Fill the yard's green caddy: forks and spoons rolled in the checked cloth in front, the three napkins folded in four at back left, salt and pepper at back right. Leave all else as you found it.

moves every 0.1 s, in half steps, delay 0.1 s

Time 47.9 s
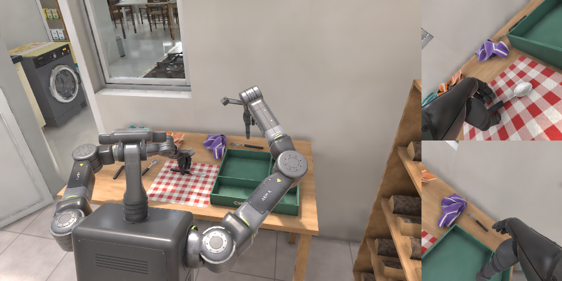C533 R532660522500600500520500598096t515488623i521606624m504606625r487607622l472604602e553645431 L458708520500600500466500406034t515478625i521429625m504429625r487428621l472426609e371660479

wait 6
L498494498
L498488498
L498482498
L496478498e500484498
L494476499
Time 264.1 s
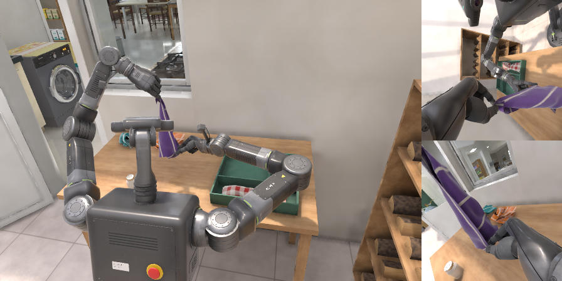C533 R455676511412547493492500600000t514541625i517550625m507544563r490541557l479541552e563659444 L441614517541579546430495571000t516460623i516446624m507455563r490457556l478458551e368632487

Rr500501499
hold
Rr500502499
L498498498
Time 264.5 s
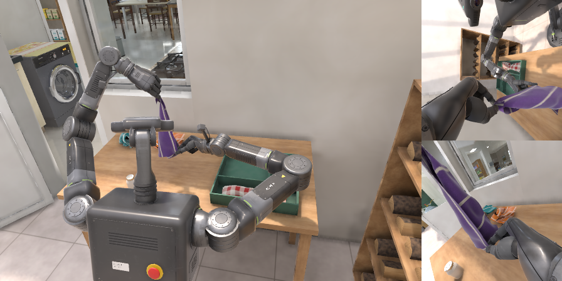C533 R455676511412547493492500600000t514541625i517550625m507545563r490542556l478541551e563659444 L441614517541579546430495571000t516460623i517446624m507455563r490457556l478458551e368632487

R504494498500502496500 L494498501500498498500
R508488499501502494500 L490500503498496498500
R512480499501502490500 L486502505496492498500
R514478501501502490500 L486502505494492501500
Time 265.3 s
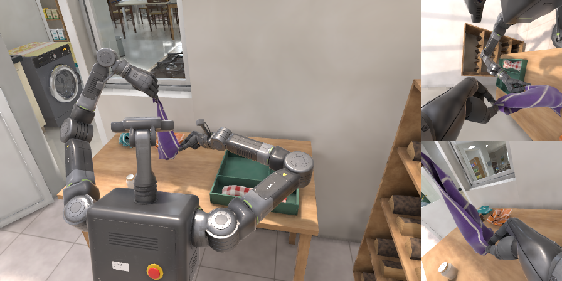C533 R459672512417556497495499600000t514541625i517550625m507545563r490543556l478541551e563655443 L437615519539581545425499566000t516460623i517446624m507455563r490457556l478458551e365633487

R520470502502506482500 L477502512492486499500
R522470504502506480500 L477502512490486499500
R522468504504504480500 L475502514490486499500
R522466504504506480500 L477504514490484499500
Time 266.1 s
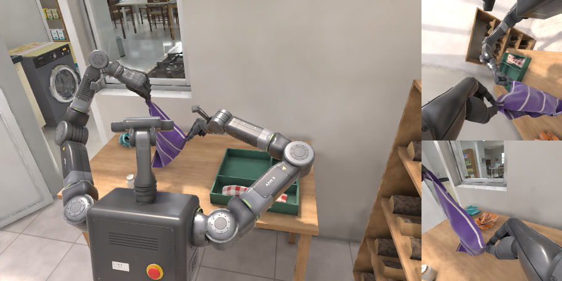C533 R468660515435576505502495600000t514541625i517550625m507545563r490543556l478541551e561640440 L428618525532586540413510548000t516460623i517446624m507455563r490457556l478458551e359636486

R521456506504506478500 L479510514488482499500
R519454506504506478500 L481510514488482499500
R517454507504508478500 L483512513490484497500
R513454507504508478500 L485514511490484497500
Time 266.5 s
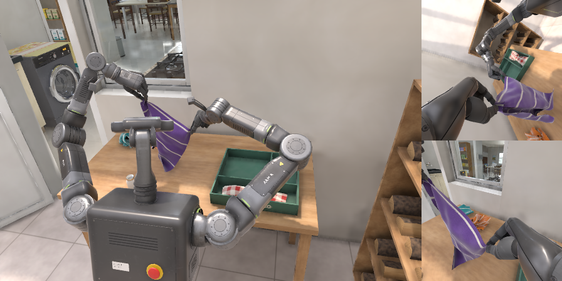C533 R473652517448585510505492600000t514541625i517550625m507545563r490543556l478541551e557633440 L424620528528589537408514537000t516460623i517446624m507455563r490457556l478458551e357638485

R511456507502506478500 L485514511490484497500
R511456507502506478500 L489514511490484499500
R509456507504506480500 L491516511490484499500e490506499
R509458507504506480500 L493514509490486499500e490508495
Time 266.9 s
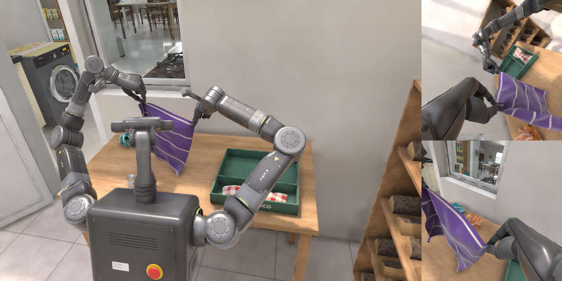C533 R475644519461591513508489599000t514541625i517550625m507545563r490543556l478541551e552626441 L421624531526591533405518526000t516460623i517446624m507455563r490457556l478458551e354640485

R509460507504506482500 L493512509490486497500e492504497
R507462507502504482500 L493514509492486499500
R507466507503504484500 L493512509492488499500
R506466505503504486500e472472500 L495510506492488499500
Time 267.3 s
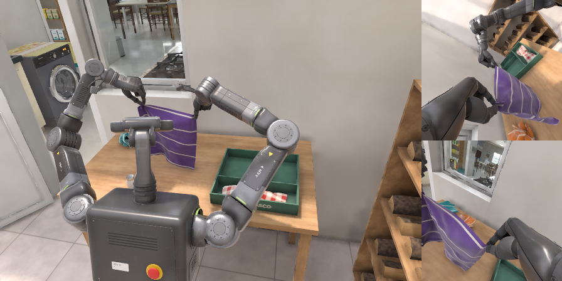C533 R477637521473595517510486598000t513541625i517550625m507545563r490543556l478541551e546621442 L419627533524592530403520515000t516460623i517446624m507455563r490457556l478458551e352641484

R506468503503504486500 L496510504494490499500
R504470502503504488500 L496510502494490499500
R502476502501504490500 L496508502496492498500
R502482504501504492500 L498506502496494500500
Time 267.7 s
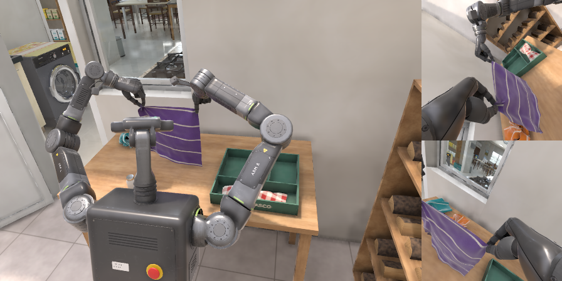C533 R478632522481596518511483598000t513541625i517550625m507545563r490543556l478541551e543617441 L418629534523593527403522509000t516460623i517446624m507455563r490457556l478458551e350642484

R502488502 L500502500498498500500
L502498498
hold
hold
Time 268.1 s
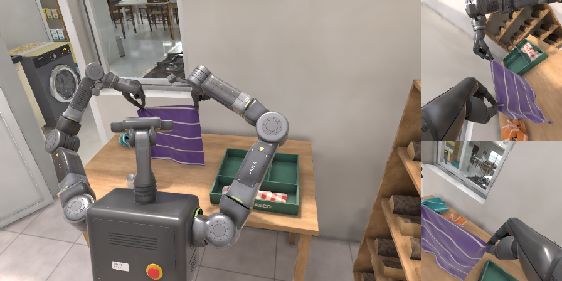C533 R478630523485597519512483598000t513541625i517550625m507545563r490543556l478541551e540615441 L418630535523594526403522506000t516460623i517446624m507455563r490457556l478458551e350643484

hold
hold
R504498498 L504496498
hold
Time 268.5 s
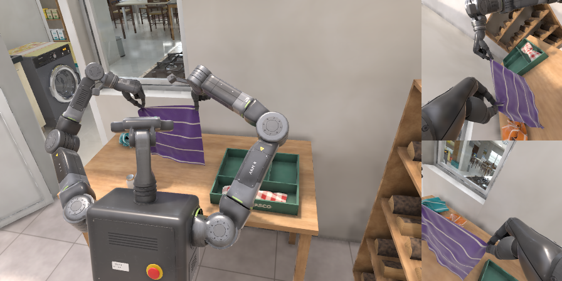C533 R478630523485597519512482598000t513541625i517550625m507545563r490543556l478541551e541615441 L418630535523594526403522506000t516460623i517446624m507455563r490457556l478458551e350643484

hold
hold
R502498496
L502498496
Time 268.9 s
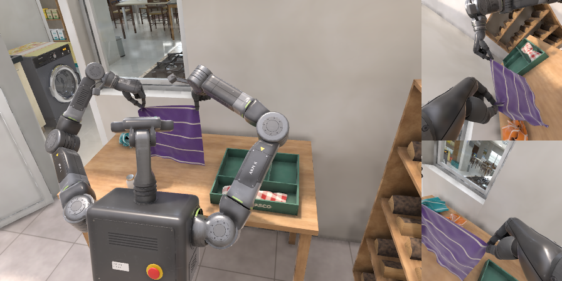C533 R479630523485597519512482598000t513541625i517550625m507545563r490543556l478541551e541615441 L418630535523594526403522506000t516460623i517446624m507455563r490457556l478458551e350643484

hold
hold
hold
hold
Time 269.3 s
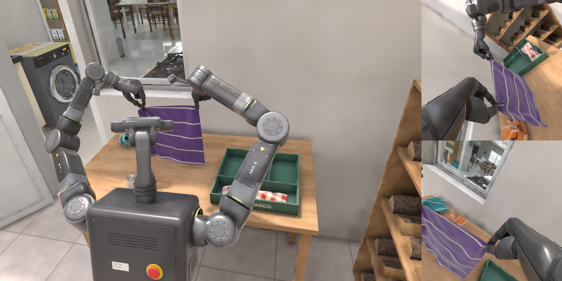C533 R479630522485597519512482598000t513541625i517550625m507545563r490543556l478541551e541615441 L418630535523594526403522506000t516460623i517446624m507455563r490457556l478458551e350643484

hold
hold
hold
hold
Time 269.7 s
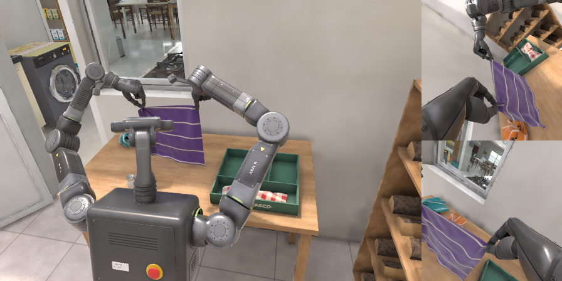C533 R479630523485597519512482598000t513541625i517550625m507545563r490543556l478541551e541615441 L418630535523594526403522506000t516460623i517446624m507455563r490457556l478458551e350643484

hold
hold
hold
hold
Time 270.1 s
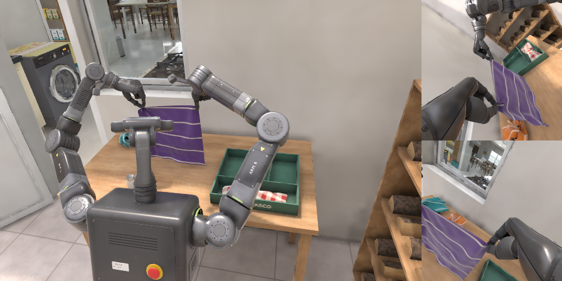C533 R479630523485597519512482598000t513541625i517550625m507545563r490543556l478541551e541615441 L418630535523594526403522506000t516460623i517446624m507455563r490457556l478458551e350643484

hold
hold
hold
hold
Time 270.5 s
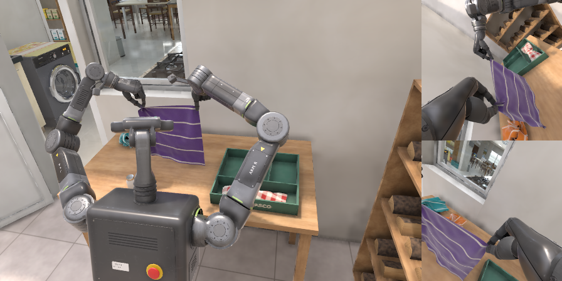C533 R479630523485597519512482598000t513541625i517550625m507545563r490543556l478541551e541615441 L418630535523594526403522506000t516460623i517446624m507455563r490457556l478458551e350643484

hold
hold
hold
hold
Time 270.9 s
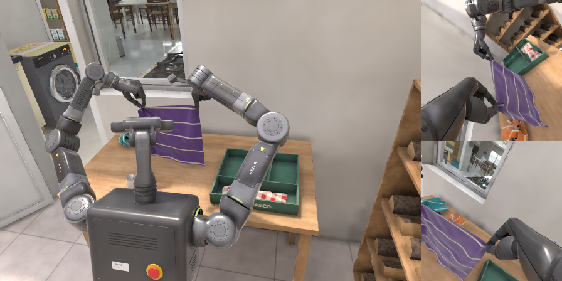C533 R479630523485597519512482598000t513541625i517550625m507545563r490543556l478541551e541615441 L418630535523594526403522506000t516460623i517446624m507455563r490457556l478458551e350643484

hold
hold
R502498504 L502498504
R505498510 L505498510
R507500517 L507500517
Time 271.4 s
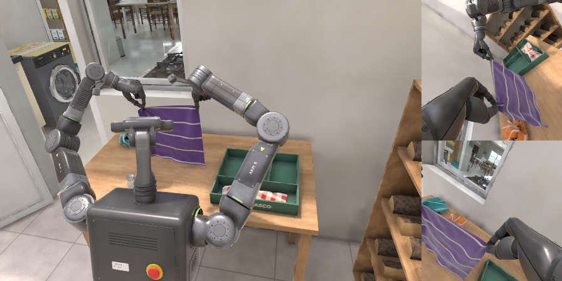C533 R479630523485597519512482598000t513541625i517550625m507545563r490543556l478541551e541615441 L418630535523594526403522506000t516460623i517446624m507455563r490457556l478458551e350643484

R508500521 L508500521
R508500527 L508500525
R509500529 L509500529
R511500531 L511502531
